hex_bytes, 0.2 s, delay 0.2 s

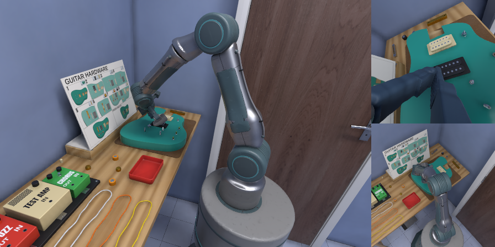R -128 469 938, 9 71 69, 64 49 -59, 0. Base. Camera 575, 4 47 88, 100 -9 0

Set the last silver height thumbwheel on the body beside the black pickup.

8576FF8996C46EBC16FF3800800800
